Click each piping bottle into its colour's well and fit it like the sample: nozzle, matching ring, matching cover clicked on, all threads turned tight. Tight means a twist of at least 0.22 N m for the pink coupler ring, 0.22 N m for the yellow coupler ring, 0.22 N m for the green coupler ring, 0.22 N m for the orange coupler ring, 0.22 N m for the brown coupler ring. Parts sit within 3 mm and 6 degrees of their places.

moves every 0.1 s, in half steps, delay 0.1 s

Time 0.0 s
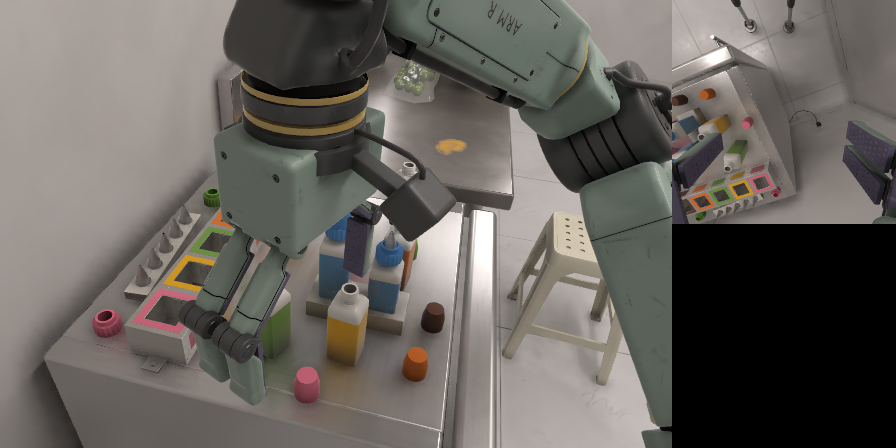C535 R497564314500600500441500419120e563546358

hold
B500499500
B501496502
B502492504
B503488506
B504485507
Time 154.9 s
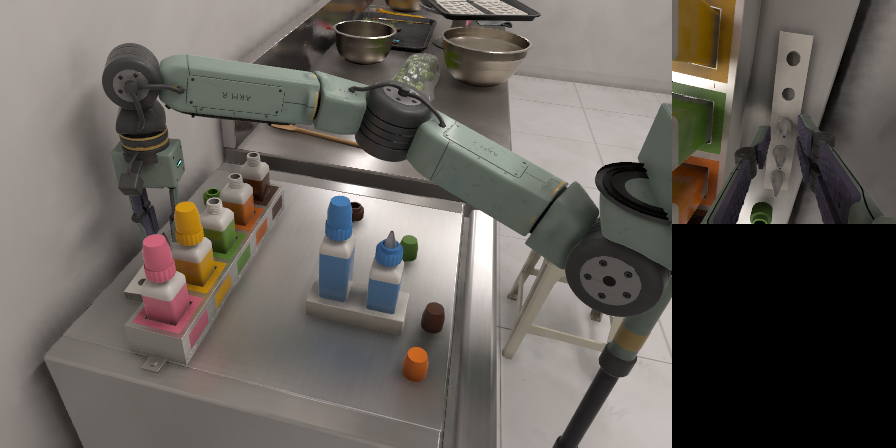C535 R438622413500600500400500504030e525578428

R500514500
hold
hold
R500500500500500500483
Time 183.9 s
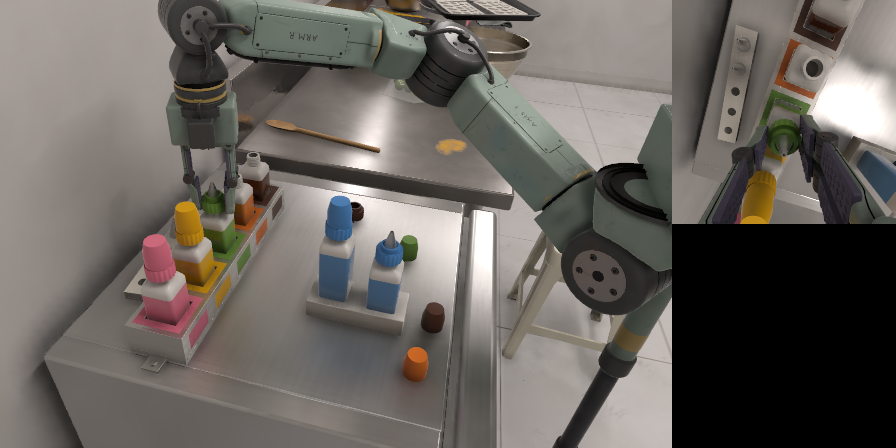C535 R461600407500600500600500492034e544558437

R500494500500566500500
R500494500500522500500
hold
hold
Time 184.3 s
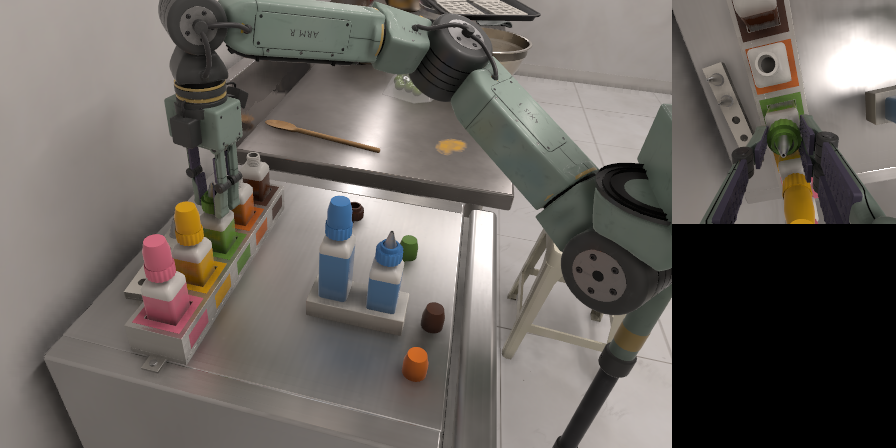C535 R461600407500600500588500453034e545556436

R500496500500494500510
R500498500500480500500
R500500500500446500500
R500504500500410500500
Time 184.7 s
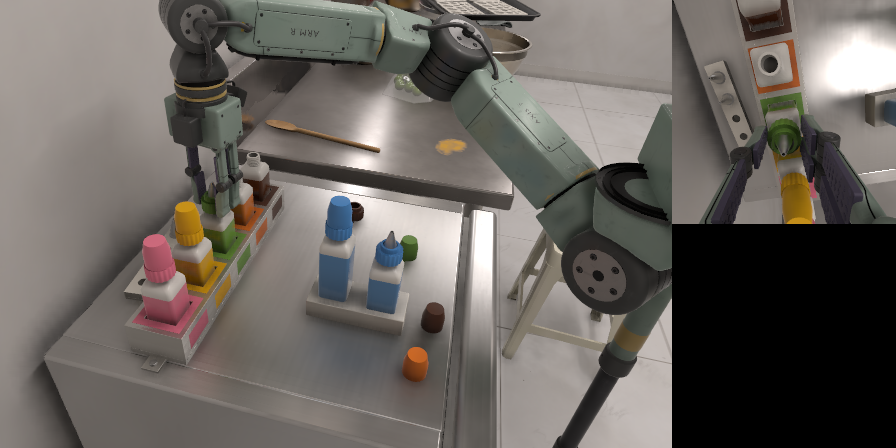C535 R461599407500600500593500464043e544557437

R500502500500394500500
R500500500500392500500
R500500500500392500500
R500502500500390500500
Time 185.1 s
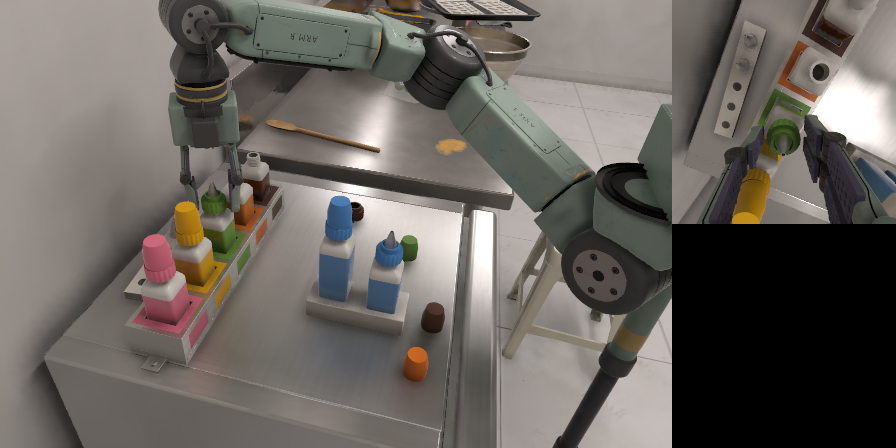C535 R461599407500600500591500541044e543561439

R500500500500390500500
R500500500500390500500
R500500500500392500500
R500500500500390500500
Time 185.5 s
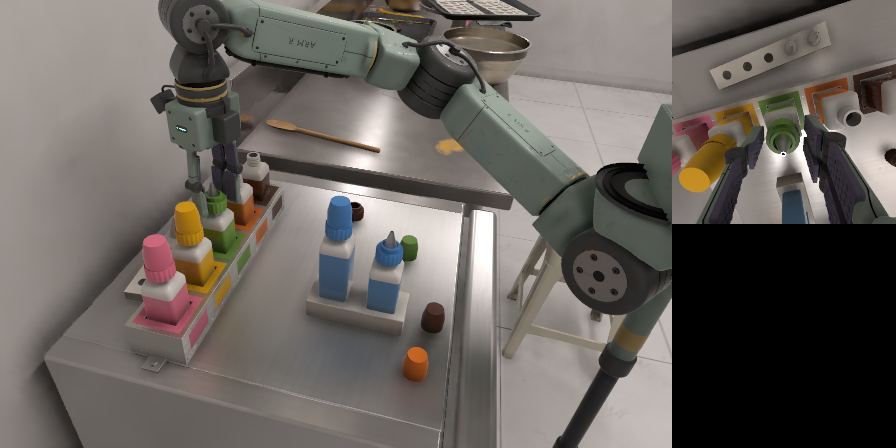C535 R461599407500600500532500595044e541566439

R500500500500390500500
R500500500500390500500
R500502500500390500500e500498500
R500500500500388500500
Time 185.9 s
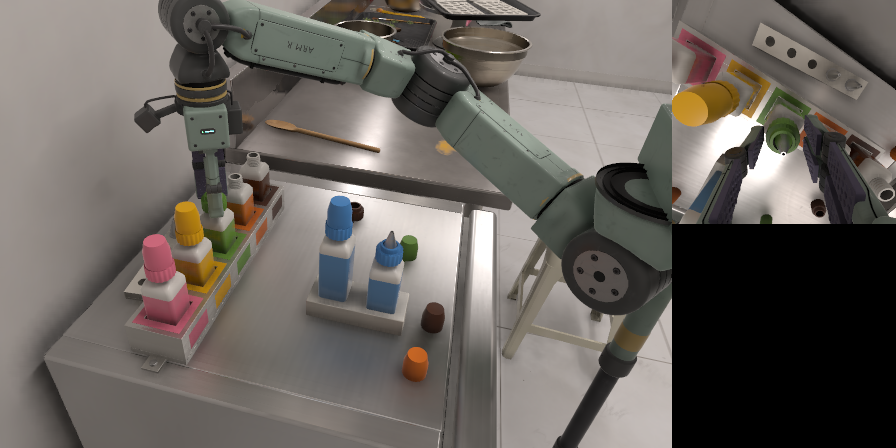C535 R461600407500600500453500588044e540568440

R500498500500388500500
R501500498500392500500e501496498
R500502500500392500500
R502500501500390500500
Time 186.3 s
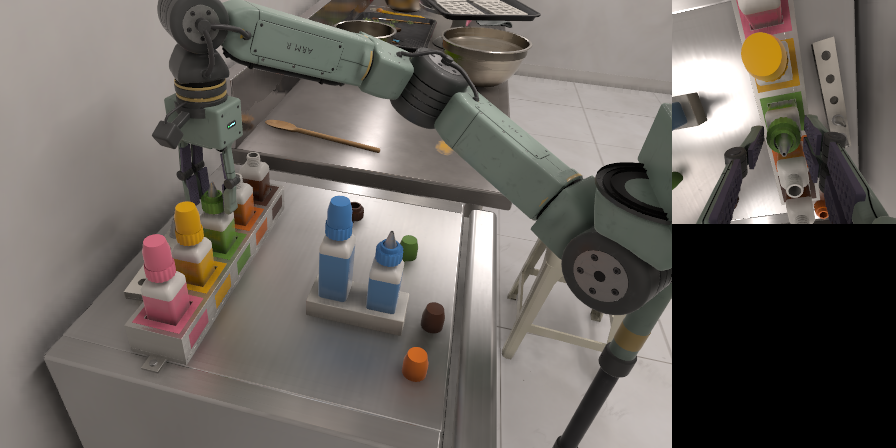C535 R461600407500600500403500524044e540568440

R500500500500390500500e496504500
R498500499500392500500e506486499
R500500500500392500500
R502500501500390500500
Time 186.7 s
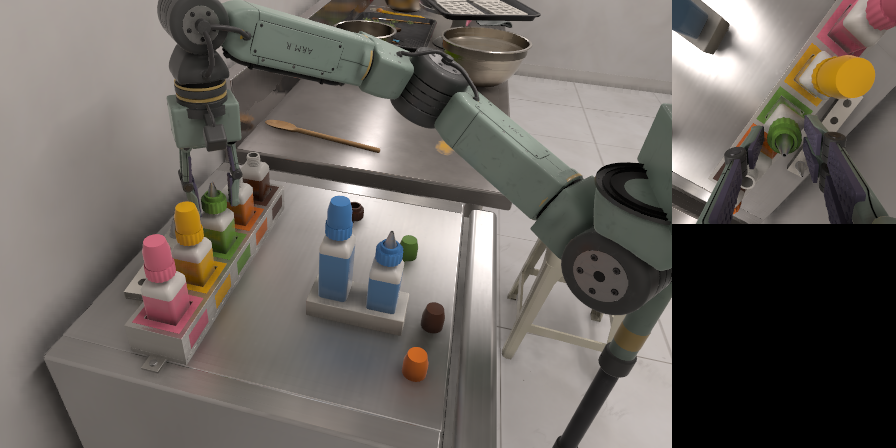C535 R461599407500600500416500445044e540568440

R500500500500390500500e498502499
R498500499500390500500e502490497
R500498500500388500500
R500500500500400500483
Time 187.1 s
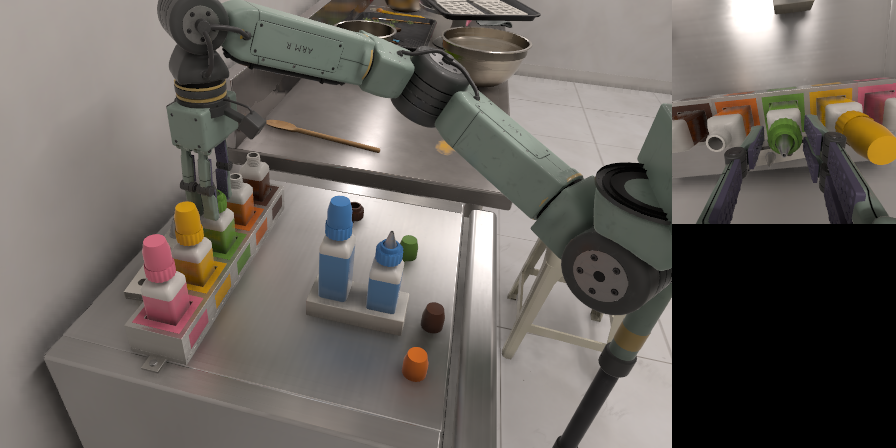C535 R461599407500600500484500401044e540568440

R500502500500444500500
R500500500500498500500
R500498500500548500500
R500500500500582500500
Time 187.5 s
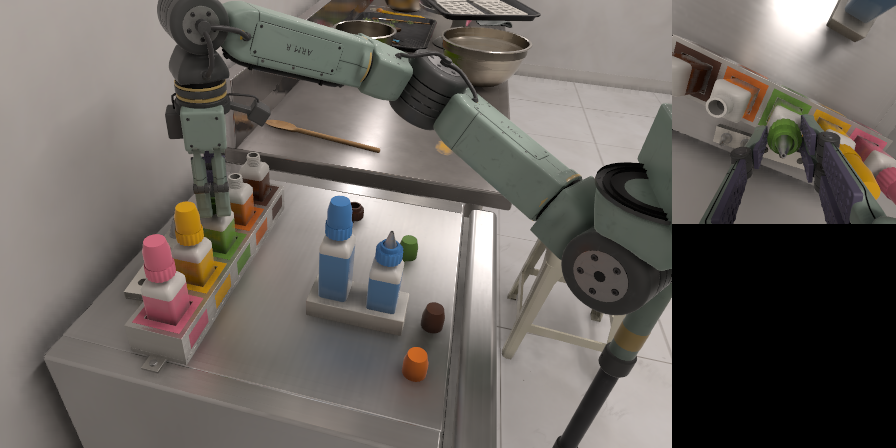C535 R461600407500600500512500401034e540569440

R500500500500598500500
R499498502500600500500
R499498502500602500490
R499498502500598500500
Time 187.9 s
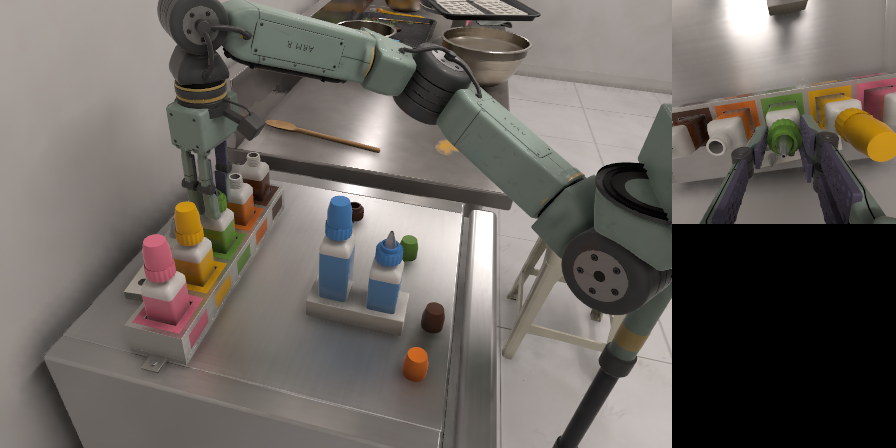C535 R461600407500600500442500418034e541566439

R499498502502598501500
R499498502502600501500e510474495
R499498502500600500500
R501498503500600500500
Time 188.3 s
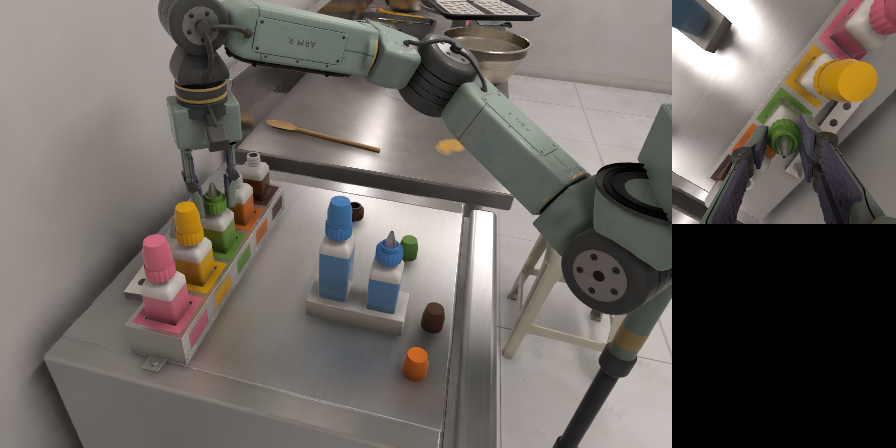C535 R461600407500600499403500477034e543561439

R501498503502602501500
R501498503501600498500
R501498503501598498500e499498497
R501498503501600498500
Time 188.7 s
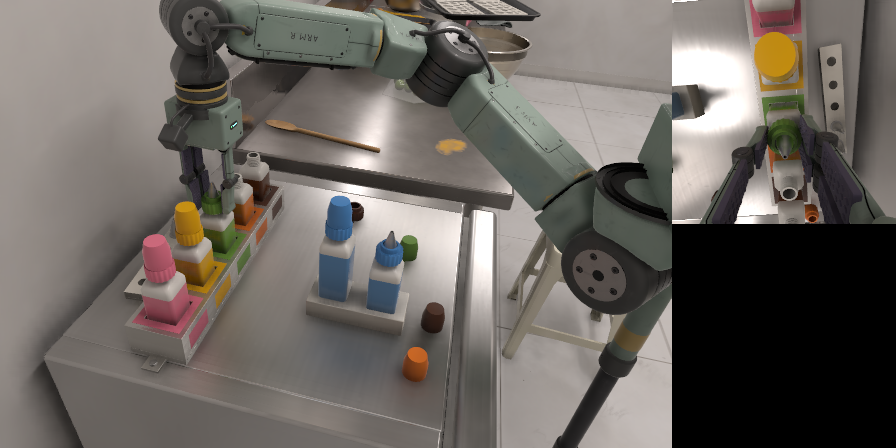C535 R461600407500600499414500551034e544558438

R501496503501598498500e498502499
R501496503501600498500e497504501
R501496503501598498500
R501496503500598500500e501496498
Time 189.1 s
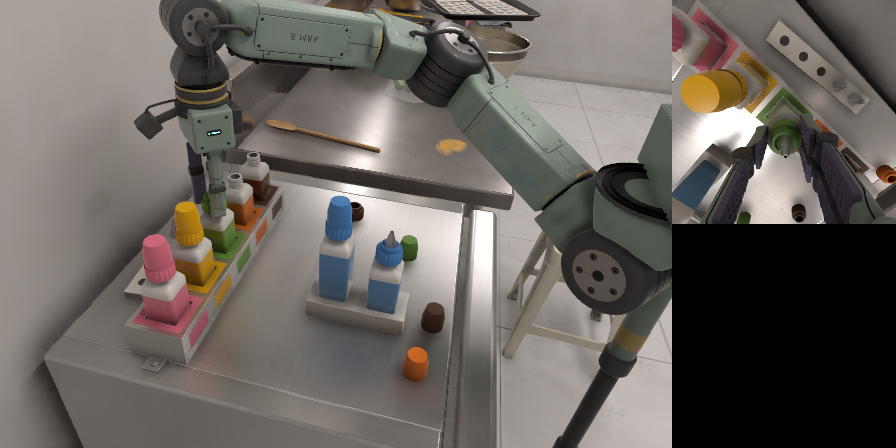C535 R461600407500600500470500595034e544558438

R502496504500590500500e497506501
R502496504500576500500
R502496501500560500500
R503496502498544499500
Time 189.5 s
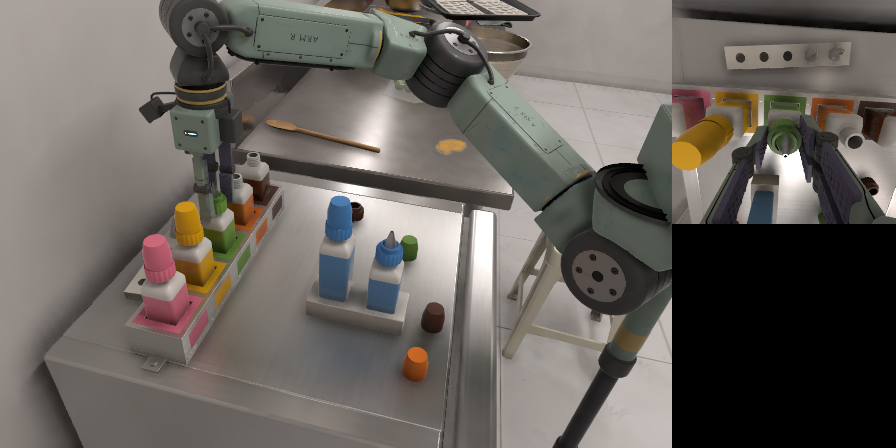C535 R461600407499600500531500595034e544558438

R503496502499526497500
hold
R502496501500506500500
hold
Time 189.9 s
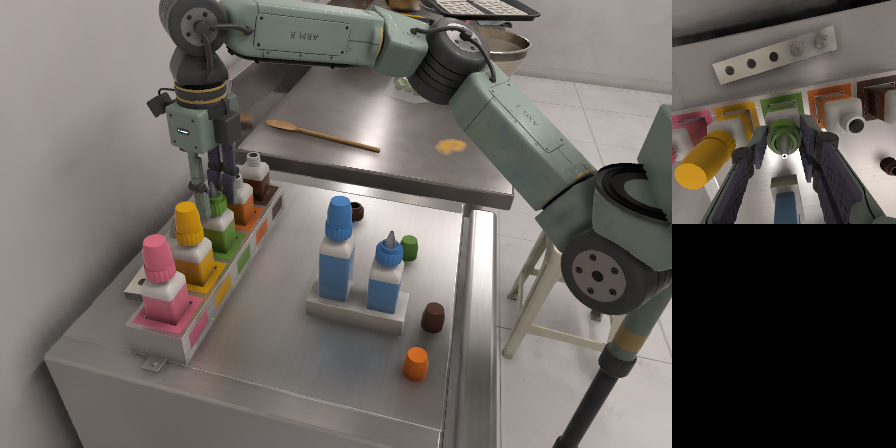C535 R461600407500600500544500590034e544557437

hold
R502496501500504500510
hold
R502496501500504500500
hold
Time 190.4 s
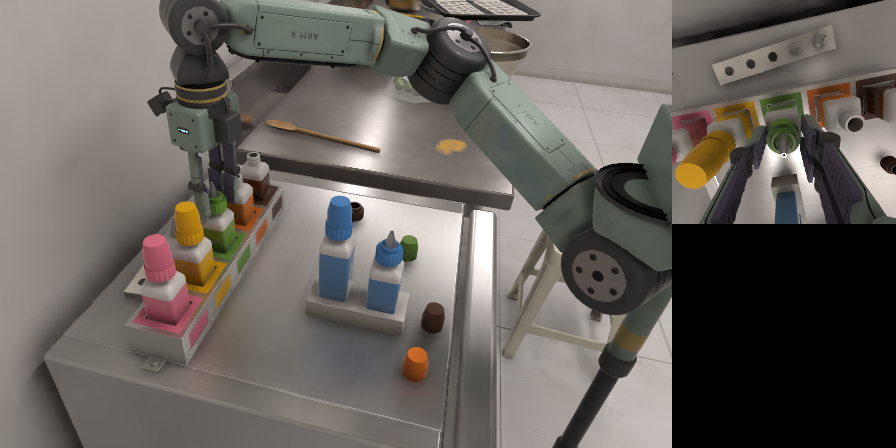C535 R461599407500600500545500589043e545557437

hold
hold
R500474500500494500500
R502446501500486500500
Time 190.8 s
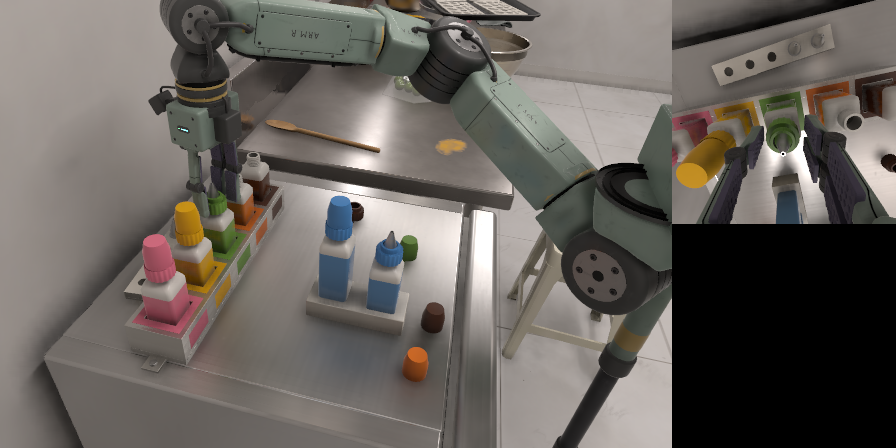C535 R461598407500600500544500590044e544556437

R509434501500480500500
R521442501500476500500
R541462506500476500500
R564484511501476498500
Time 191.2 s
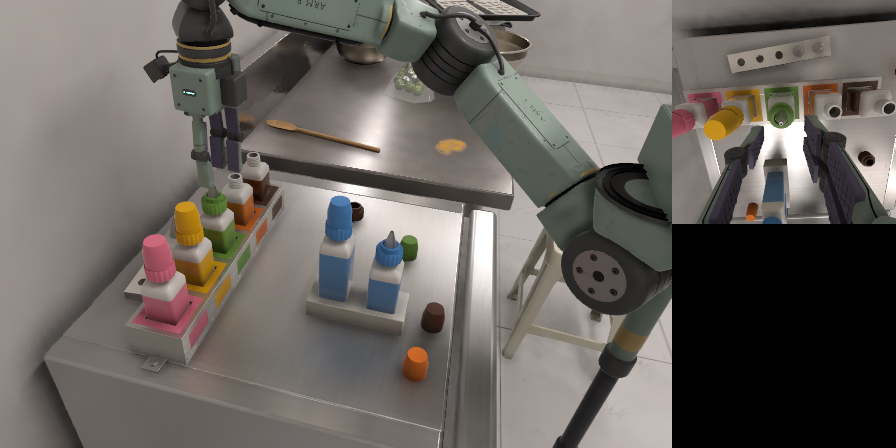C535 R466586408500600500529500596044e548552436

R583512514501476498500
R592532515500474500500
R598544516498474499500
R598544516498476499500
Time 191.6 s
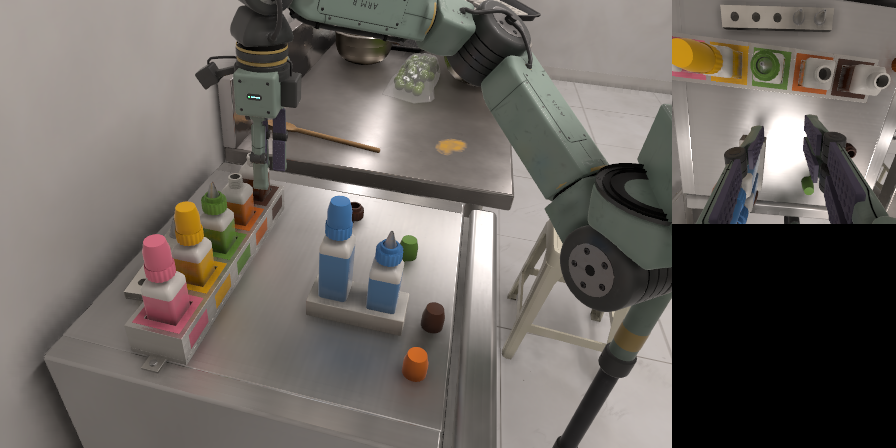C535 R485591411499600500510500600044e564554448

R599546515499476497500
R599546515499476497500
R598546514499476497500
R598546514499474497500
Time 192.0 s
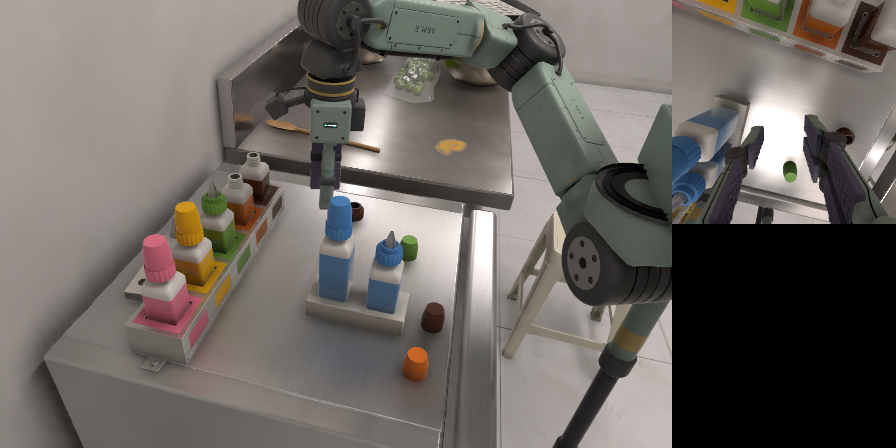C535 R507601414499600501492499600044e583561457

R597546515498474499500
R597546515498476499500
R592548515499476497500e595530510
R581546513499476497500e591524502
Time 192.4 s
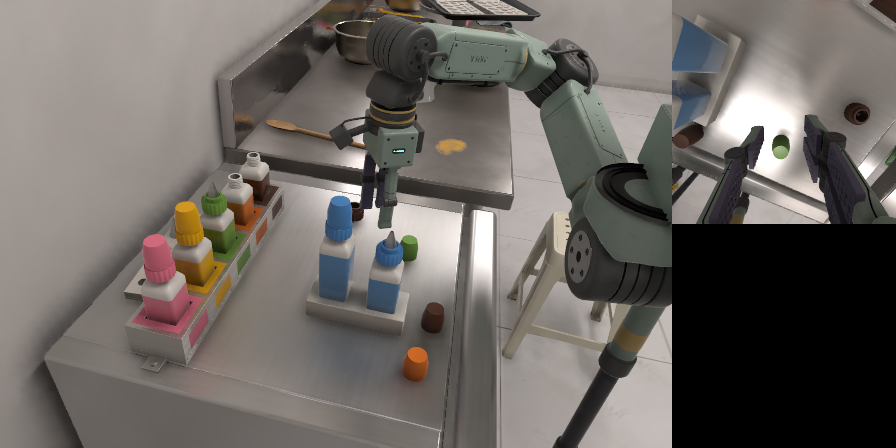C535 R527611417499600500473499596044e604570462

R563542509499480497500e567528502
R537534504499484497500e540518499
R517520503499490497500e521502497
hold
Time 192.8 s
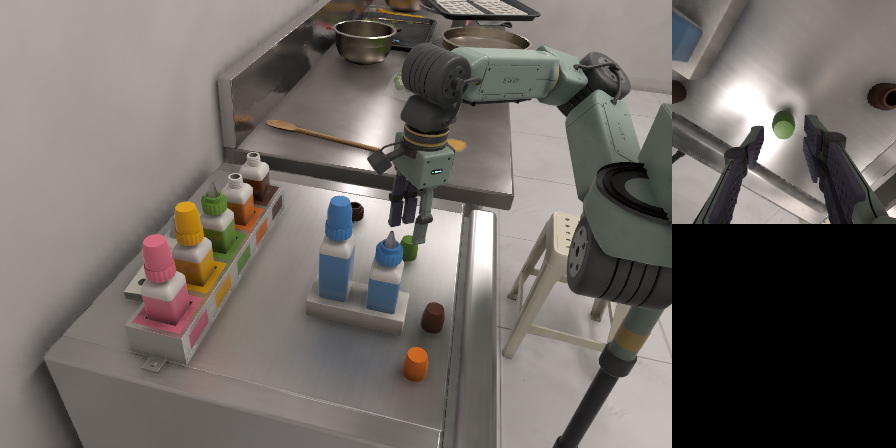C535 R537618418500600500461500592044e614574461

R500500500500500500500
hold
R500504500
R500520500
R500536500
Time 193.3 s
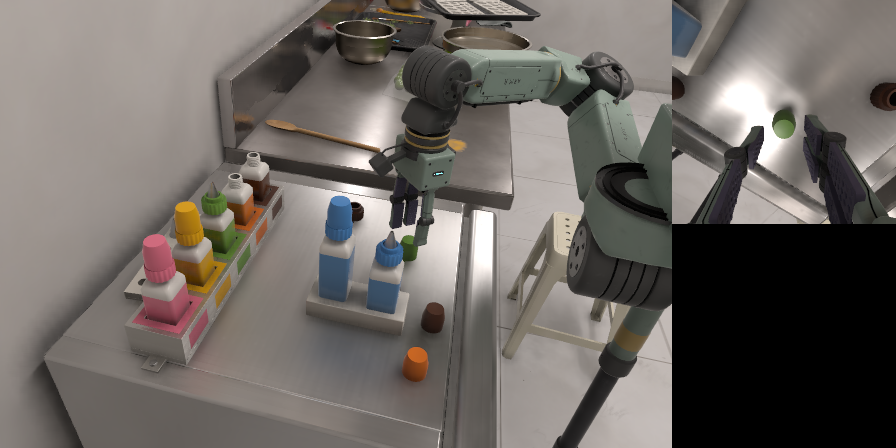C535 R537619418500600500461500592044e615575462

R500538500
R500532500
R500520500
R500510500
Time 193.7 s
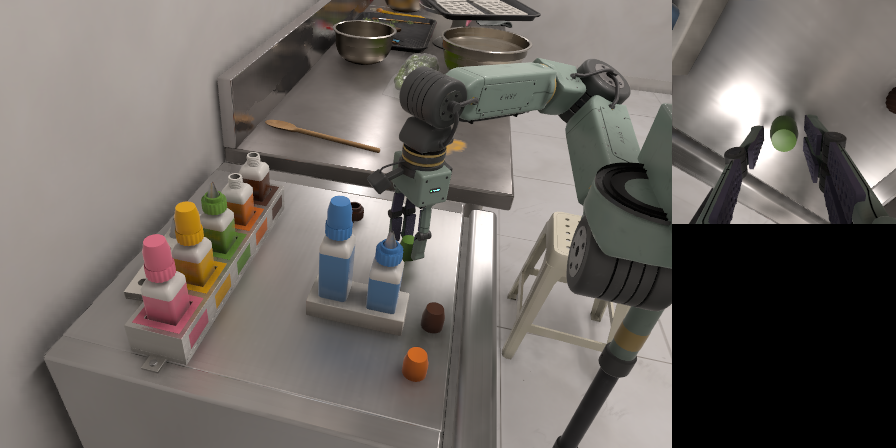C535 R537626418500600500461500592044e615578462

R500504500
hold
R500500500500500500460
R500500500500500500460
R500500500500500500460
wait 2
